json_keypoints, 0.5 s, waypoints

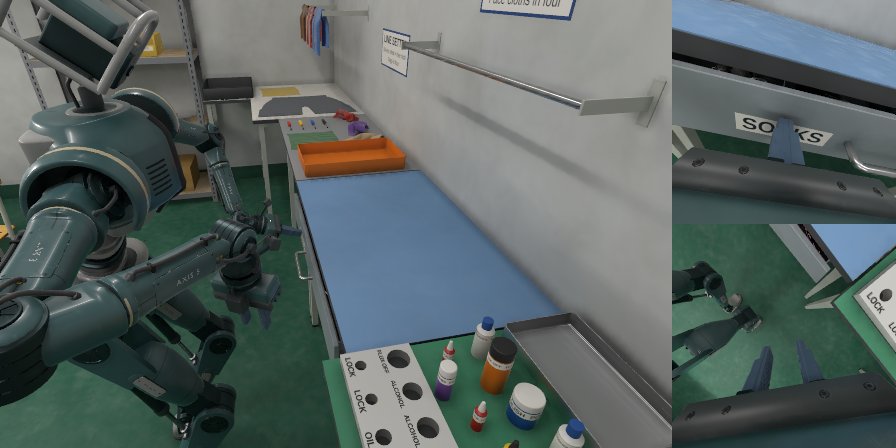R 294 -299 929, 8 15 -99, 87 -50 -1, 33. L 446 312 727, 94 0 -35, 0 -100 1, 0. Base. Camera 327 -860 1472, 18 83 -52, 98 -22 0
{"right": {"points": [284.4, -317.2, 1047.4, 270.9, -285.8, 929.4, 316.5, -312.0, 928.9]}, "left": {"points": [333.8, 312.4, 769.0, 446.1, 301.8, 726.8, 446.2, 321.8, 726.6]}, "base": [0.0, 0.0, 0.000]}

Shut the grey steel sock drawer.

{"right": {"points": [285.7, -316.7, 1047.0, 272.0, -285.4, 929.0, 317.6, -311.7, 928.5]}, "left": {"points": [358.5, 314.3, 767.5, 471.4, 304.8, 726.5, 471.2, 326.3, 726.6]}}
